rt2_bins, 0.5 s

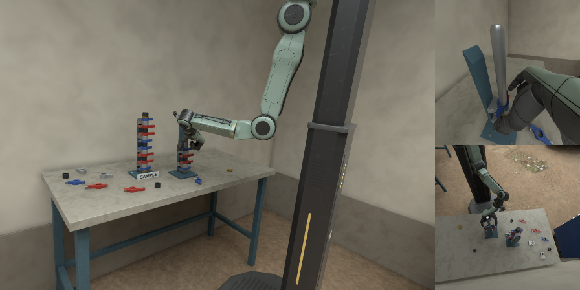R 575 -29 898, 56 -13 -82, -23 -97 0, 58, tips 19 3 149, 19 109 150, 8 53 86, -13 48 78. Base. Camera -264 945 1205, 54 -81 -21, -82 -57 9

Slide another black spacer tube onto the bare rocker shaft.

0 92 184 117 129 133 140 177 128 141 128 128 114 128 128 128 129 128 128 129 128 128 128
